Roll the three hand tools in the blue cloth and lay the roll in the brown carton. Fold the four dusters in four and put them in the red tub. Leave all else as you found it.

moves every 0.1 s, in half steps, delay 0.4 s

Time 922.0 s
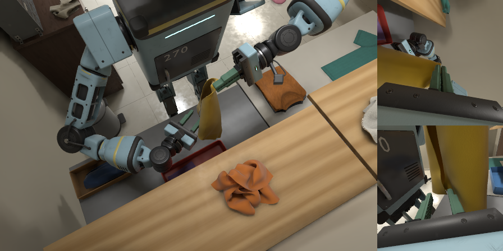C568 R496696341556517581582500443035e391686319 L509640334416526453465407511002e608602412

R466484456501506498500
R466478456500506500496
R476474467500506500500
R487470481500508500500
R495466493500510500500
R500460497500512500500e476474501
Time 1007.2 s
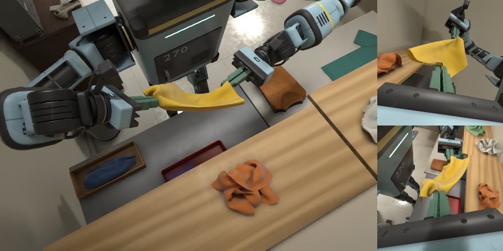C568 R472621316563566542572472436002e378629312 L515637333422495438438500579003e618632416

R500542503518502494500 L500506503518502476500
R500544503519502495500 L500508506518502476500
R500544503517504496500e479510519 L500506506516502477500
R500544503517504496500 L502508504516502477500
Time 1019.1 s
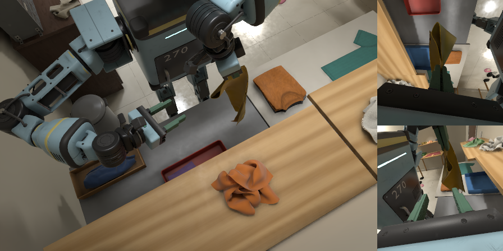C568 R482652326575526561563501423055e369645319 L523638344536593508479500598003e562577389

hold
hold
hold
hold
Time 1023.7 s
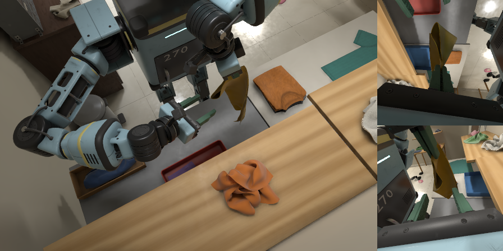C568 R503651328570534562566501425055e389645305 L523639344536593508479500598003e562577389

R520508522500494500500
R519508521
R520510520500496500500
R520510520500496500500
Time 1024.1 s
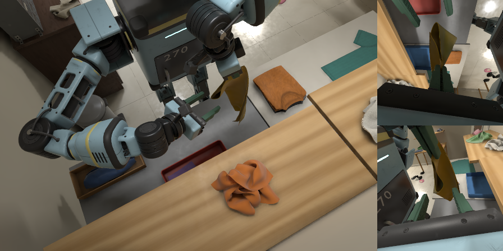C568 R507652332569534564568501426055e392645304 L523639344536593508479500598003e562577389

R512506510
hold
hold
hold
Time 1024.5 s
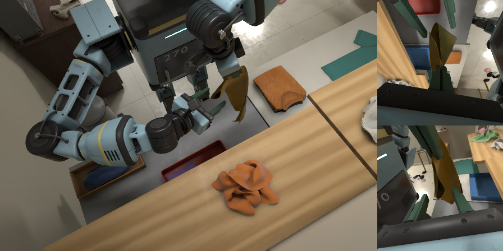C568 R511654336567534566570501429055e398646301 L523638344536593507479500598003e562577389

hold
hold
R502500501500500500495
hold
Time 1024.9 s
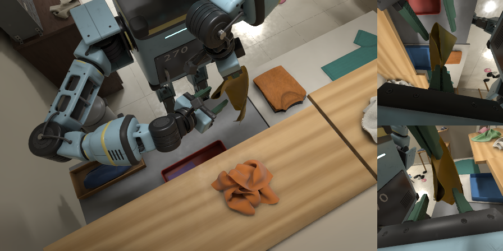C568 R513655338566534567571501429055e399646301 L523638344536593508479500598003e562577389

R500500500500500500495
R500500500500500500495
hold
R500500500500500500495
hold
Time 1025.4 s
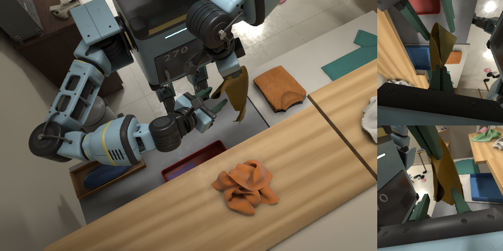C568 R513655338566534567571501429050e400646301 L523639344536593508479500598003e562577389

R500500500500500500495
hold
R500500500500500500495
hold
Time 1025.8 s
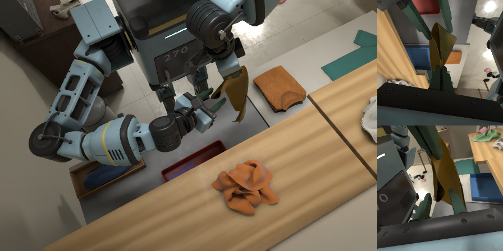C568 R513655338566534567571501429040e400646301 L523639344536593508479500598003e562577389

R500500500500500500495
hold
hold
hold
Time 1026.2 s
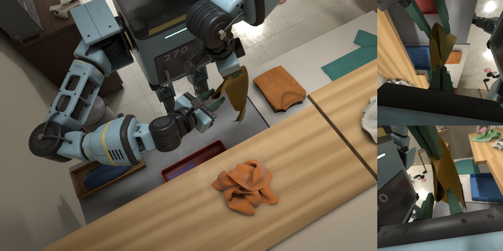C568 R513655338566534567571501429030e400646301 L523639344536593508479500598003e562577389

hold
R500498500500500500494
hold
R500500500500500500494
hold
R500500500500500500496
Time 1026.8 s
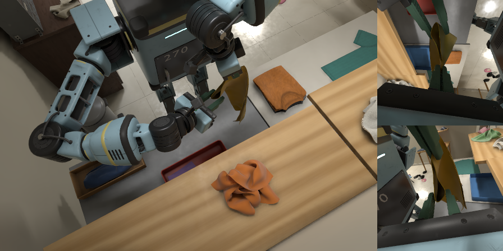C568 R513655338566534567571501429025e400646301 L523639344536593508479500598003e562577389

hold
R500500500500500500497
hold
R500500500500500500497
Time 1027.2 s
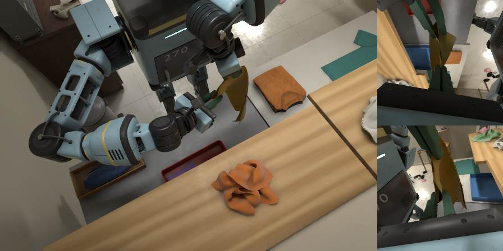C568 R513655338566534567571501429013e400646301 L523639344536593508479500598003e562577389

hold
hold
R500500500500500500504
hold
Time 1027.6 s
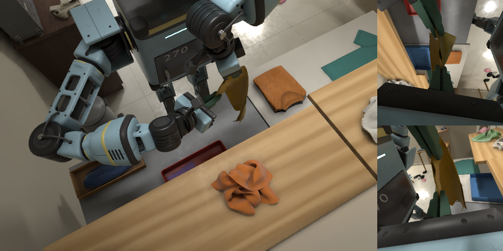C568 R513655338566534567571501429003e400646301 L523639344536593508479500598003e562577389

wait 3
R493502496493502505500 L497506497496498507500
R485504490485506511500 L497514495493496515500
R483506489484508513500 L495516493491496516500
R484506491484508513500 L494516495490496518500
R482506490484510513500e484464507 L492516494492494519500e526506509
R483506489484510513500e485464508 L494516492492494519500
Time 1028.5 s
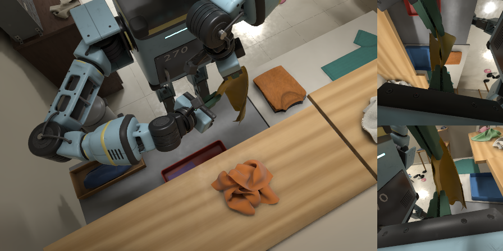C568 R512655337566536566570501429002e399645301 L523639344534594507478501598003e563577389

R485506490484508513500e489470507 L494518492490496518500
R485506490484508513500e492472506 L494518492490496518500
R486508488484508513500e493474505 L492520491491494516500
R485506487484508513500 L492518491491494516500
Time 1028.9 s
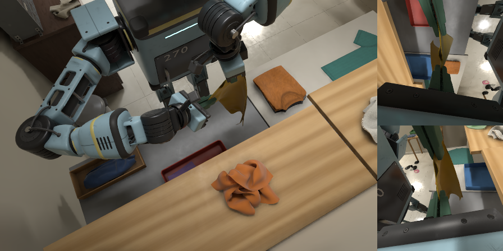C568 R508656335566550556566498424002e395638302 L522643343521598502474504597003e569579391

R483508489485508511500 L492518491490496518500
R485506490485508511500 L492518491490496518500
R486508488484510513500 L492520491489496517500
R486508488484510513500 L492520491487498515500
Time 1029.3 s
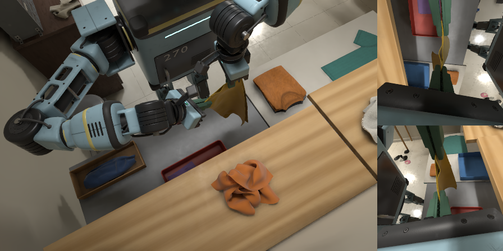C568 R505658333564563545561495421003e393632304 L520647341508600495469507595003e575581392

R486508488486510514500 L491522489487498515500
R486510488486510514500 L492522488486498514500
R486510488484508513500 L492522488486498514500e515508507
R487510487485508511500 L489522488487498513500
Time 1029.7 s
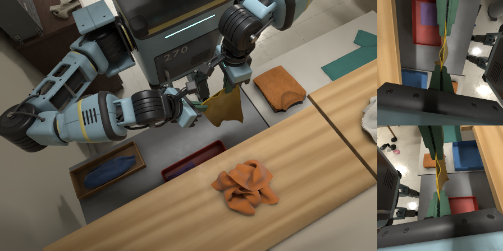C568 R502659330560573533556491418003e392627305 L519651339495599487465510593003e581585393

R486512486485510511500e503476505 L489524488487498513500
R486510486484510513500e506472505 L490524487487498515500
R487510487484510513500 L492524485487498515500
R489514485486510514500 L492526485486498514500
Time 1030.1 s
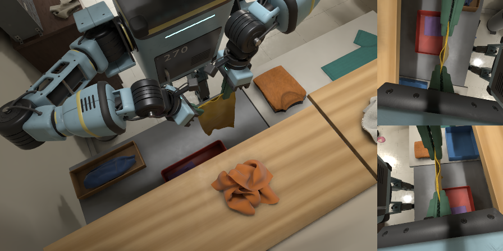C568 R499661328555581522552487415003e392623305 L517655336486597478463515592003e585588394

R489514485484510513500 L489526485486498514500
R487512487485508511500 L487524487487498513500
R494506492492504506500 L492514494494498508500
R497502497497502503500
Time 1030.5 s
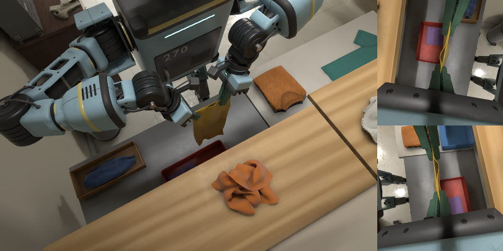C568 R496664324547588506547481414003e394618306 L514661333475591468459520589003e588590394

L500500500499500502500
R500500500
hold
hold
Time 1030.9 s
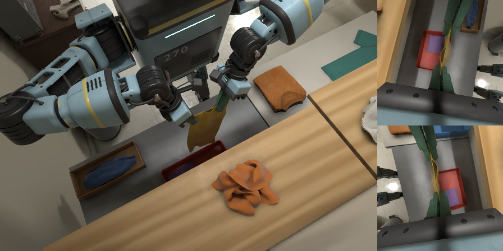C568 R494666322541591496544476413003e396616306 L512666330468586460456524587003e590593393

hold
hold
hold
hold
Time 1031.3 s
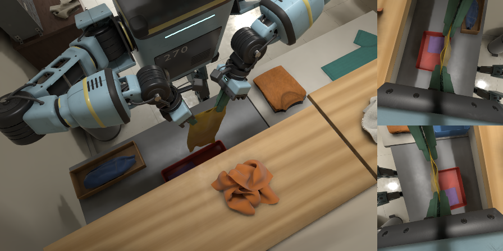C568 R494666322540592495543477413003e396616306 L512666330467585460456524587003e590593393

hold
hold
hold
hold
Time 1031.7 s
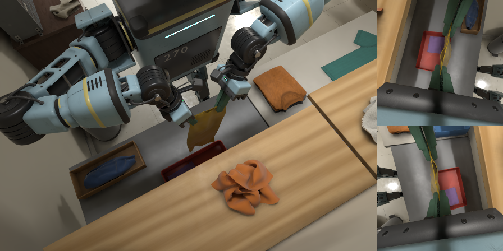C568 R494666322540592495543477413003e396616306 L512666330467585460456524587003e590593393

hold
hold
hold
hold
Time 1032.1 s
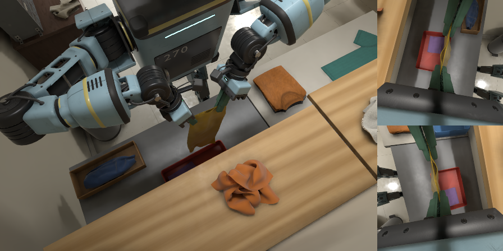C568 R494666322540592495543477413003e396616306 L512666330467585460456524587003e590593393

hold
R503508490497500497500 L505508491495500496500
R504514480491500495500 L510516482491500495500
R505518475490500494500 L511520481491498495500e490496494
R505518475488500495500 L511520483491498495500e490492494
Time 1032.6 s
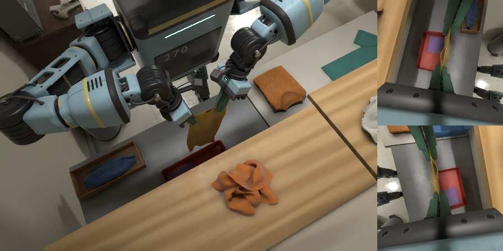C568 R494666322540592495543477413003e396616306 L512666330467585460456524587003e590593393

R504520477490500497500 L513520485490500494500e491496492
R504520480490500497500 L513520485490500494500e495500491
R504518480490502497500 L514520483492498494500e495502491
R505520478491502495500e500506500 L514522483492498494500e496508489
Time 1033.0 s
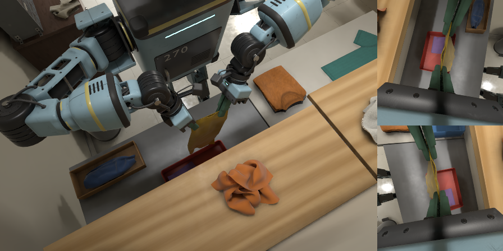C568 R495669318543590491543471414003e396618305 L514669327469584455456529585003e589593392

R507522480493500496500 L513522485492500494500e497512487
R505520481491500498500 L513522485493500496500e501512490
R504526483491502498500 L514526486493498496500e506522487
R504520483491500495500 L513522487492498494500e506522487
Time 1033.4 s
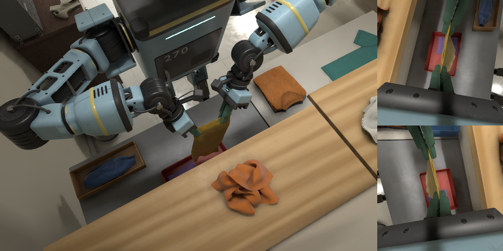C568 R497674314546587484541463417003e396621304 L516674323473581449458538582003e587593390

R501514490494500498500 L509514492e504512493
R497504495 Le500504497
hold
hold
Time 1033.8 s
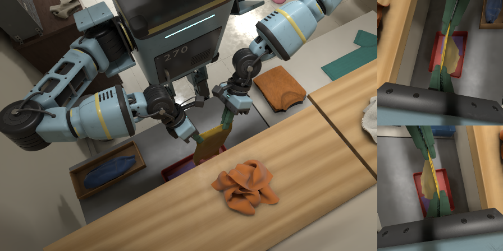C568 R499679310549585479540457419003e397622304 L518678319475579444459544580003e587596387

hold
hold
hold
hold
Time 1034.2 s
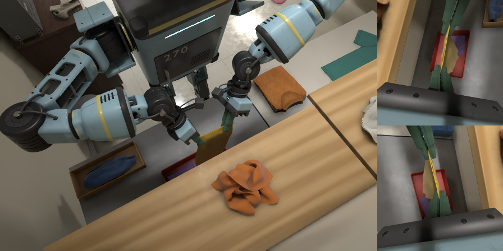C568 R499680309550584478540455420003e397624303 L518680318476578443459545579003e588598386

hold
hold
hold
hold
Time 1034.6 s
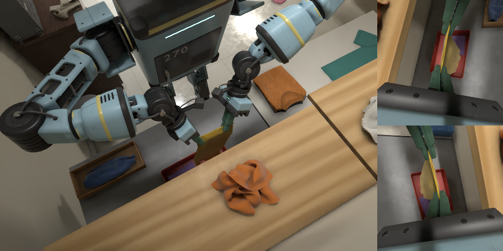C568 R499680309550584478540455420003e397624303 L518680318476578443459545579003e588598386

hold
hold
hold
hold
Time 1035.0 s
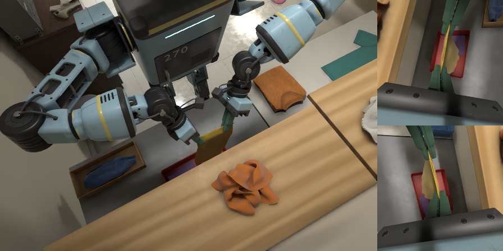C568 R499680309550584478540455420003e397624303 L518680318476578443459545579003e588598386

hold
hold
R496510499 L506512502498500499500
R496522499497502500500 L505524504
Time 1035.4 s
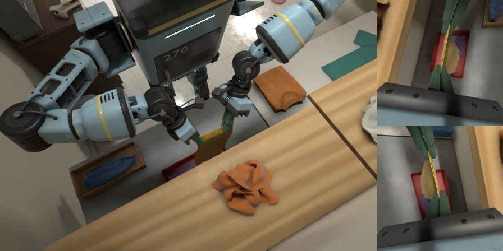C568 R499680309550584478540455420003e397624303 L518680318476578443459545579003e588598386

R496528499496502499500 L505528504497498497500
R496526499496500499500 L504526501
R496526499496500499500 L503528503498498496500
R494526500 L503528503497500497500
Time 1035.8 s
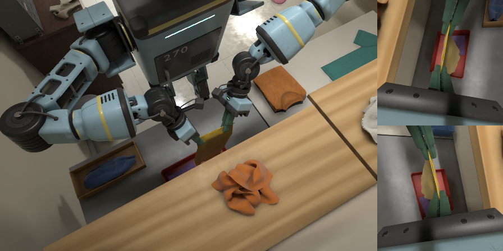C568 R499682309550584478540455420003e397624303 L518681319476578442460546579003e588599385

R494526500496500499500 L505528504497500497500e503522490
R496524499 L505526504497498497500e501518490
R496516499 L503516503e500512494
hold
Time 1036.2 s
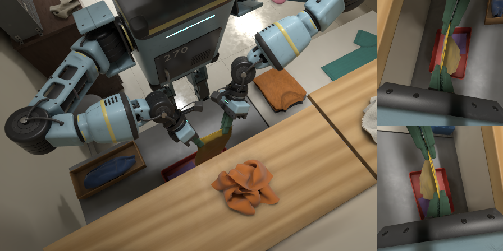C568 R499687309551583476539453421003e397628302 L518686319477577441460548578003e589605382

R497500497
hold
hold
hold
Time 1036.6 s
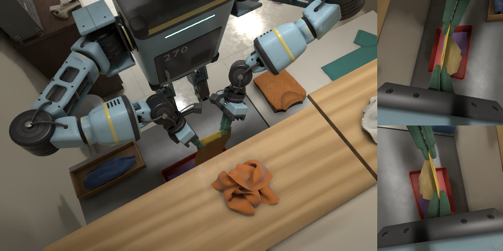C568 R498692310552582474539451422003e397631302 L518691319477576439461550577003e590609380

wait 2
R500512497497502500500 L504514501498500499500
R500526497494502498500 L503528500497500497500
R500532497494502498500 L503532497495498496500
R500528497494500498500 L503528497495498496500
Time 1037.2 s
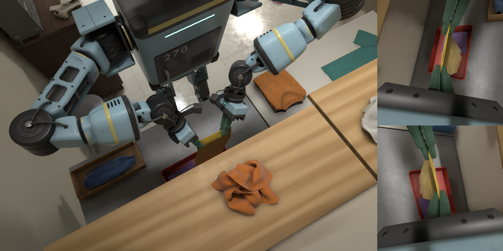C568 R498692310551582474539451422003e398631302 L518691319477576439461550577003e590609380

R502528494494500498500 L505528494495500496500
R505528488494500498500 L507528488494500498500
R507526482494500498500 L510528485494500498500
R508524481 L510526482495500496500
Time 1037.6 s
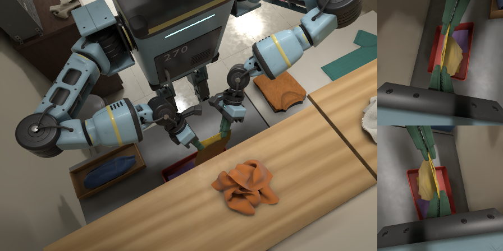C568 R499697309552580471538448424003e398634301 L518697318479575437461553576003e590614378

R508526481497500497500 L510524482495498496500
R508524481494500498500 L511524483494498498500
R507524482494500498500e509512495 L511524483e500520494
R507524482494500498500 L513524482497500497500
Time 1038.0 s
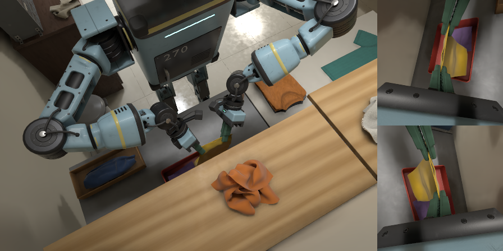C568 R500703306554578468537444426003e399639301 L519703316480573434463556574003e591622376

R508522481 L511522481495500496500
R508522478497502497500 L511520481495500496500
R508522478494502498500 L511522481497500497500
R508520481 L511520481496500499500
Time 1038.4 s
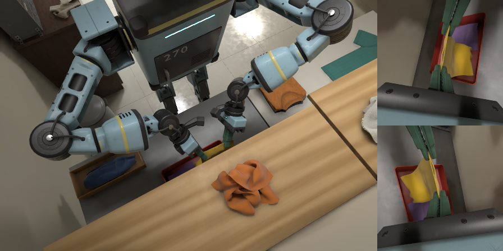C568 R502709303555576466537441428003e401642300 L521708312482571432463559572003e591627375

R506512487 L509514489
R501504496498500499500 L505504497498500499500
hold
hold
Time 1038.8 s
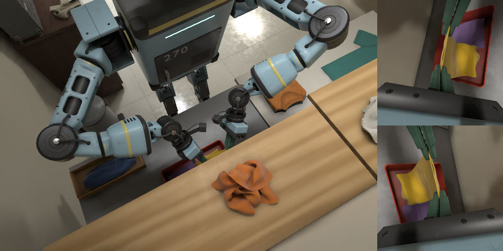C568 R504713298556574463535438430003e403646300 L523713307483569430464562570003e590631373

hold
hold
hold
hold
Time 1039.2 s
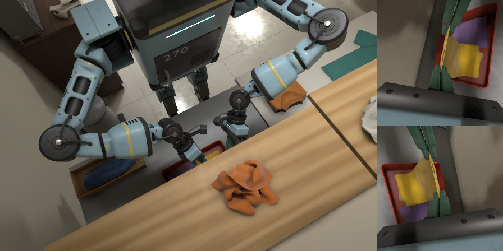C568 R505714297557573463535437430003e403647300 L524714306483568429465563569003e591633373

R495492506503500500500 L496490507503498500500
R491484514506498500500 L493478515506498500500
R489478517506498500500 L492472519506498500500
R489478519507498501500 L492474519506498500500
R490478518507498501500 L490476518506498500500
R491478516506498500500 L491474516507496498500e487462500
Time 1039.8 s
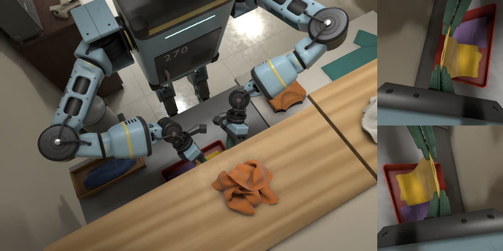C568 R505714298557574463535438430003e403647300 L524713307483569430464562570003e590633373

R491478516506498500500 L491474516508496499500e486458501
R490476518506498500500 L491474516507498501500e487462503
R492478519507498501500 L492476519506500500500e493468505
R493476518507498501500 L493474518506498500500
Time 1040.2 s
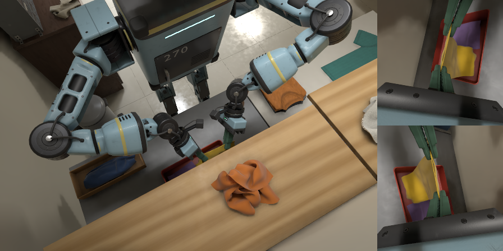C568 R502709302557575468536442427003e400644301 L521708311484572432463559572003e589626374

R491474516 L493472515506498500500
R491478516506500502500 L491474516506500502500
R491476516506500502500 L491472516505500504500
R491474516505500504500 L493472518506500502500
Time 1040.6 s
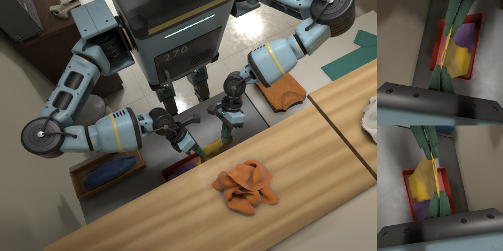C568 R500704306558577473537445425003e397640302 L519701315486576436462555574003e587618374

R491474516505500504500 L493474518506500502500
R493472515506500502500 L493472515506500502500
R491472516506500502500 L493472515506500502500
R493472515505500504500e497474503 L493474515504500501500
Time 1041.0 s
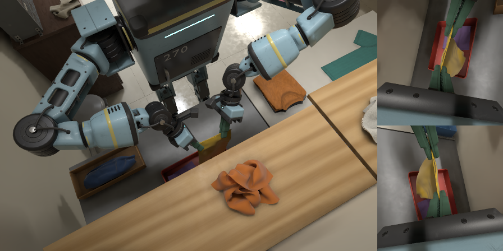C568 R499698310557578476538449423003e395637302 L517695319485578439461552576003e586612376

R495484509e499480502 L495486509
L499496502502500501500
R500500500 L500500500
hold
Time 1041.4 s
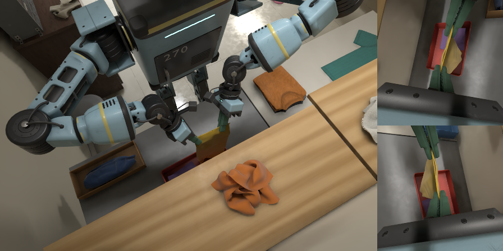C568 R497692314556581479539453421003e394633303 L516689322483580443460548578003e586606379

hold
hold
hold
hold
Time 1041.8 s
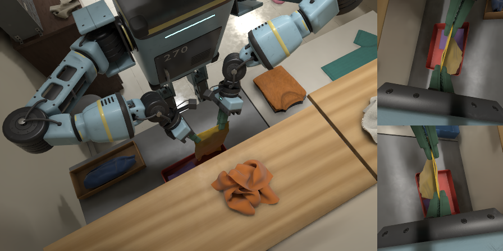C568 R496691314555581480540454421003e394630304 L515688323483581444460547579003e586604380

hold
hold
hold
hold
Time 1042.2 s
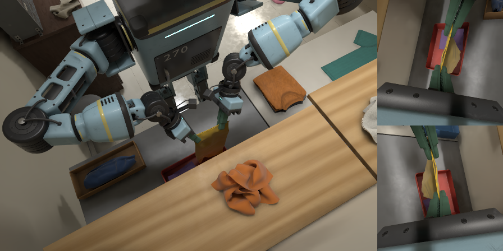C568 R496691314555581480540454421003e394630304 L515688323483581443460547579003e586604380

hold
hold
hold
hold
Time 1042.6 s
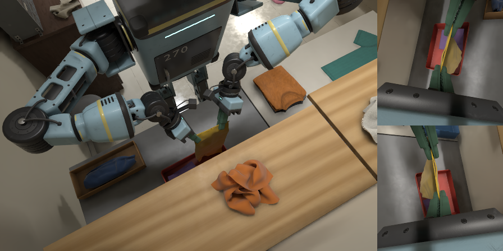C568 R496691314555581480540454421003e394630304 L515688323483581443460547579003e586604380

hold
hold
R502510494 L502508494498500499500
R505520491498500499500 L505518491
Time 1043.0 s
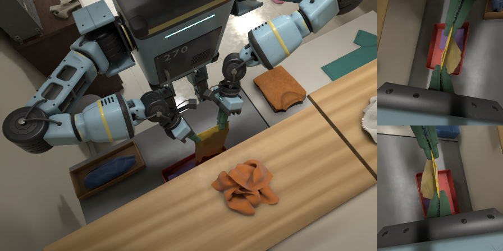C568 R496691314555581480540454421003e394630304 L515688323483581444460547579003e586604380

R506522487497500497500 L507522488497500500500e499514492
R507518485 L507520485496500499500e499514492
R507516482497500497500 L509516484497500497500
R508514481494500498500 L510514482497500497500
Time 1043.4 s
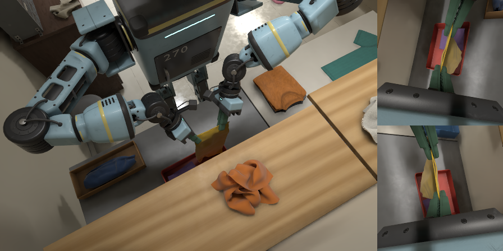C568 R497692314555581480540453421003e394630303 L516689322483580443460547579003e586605379

R508514481494500498500 L510514482494500498500
R508514481496500499500 L511514481494500498500
R508514481496500499500 L511514481495500496500
R508516481494500498500 L510514482495500496500
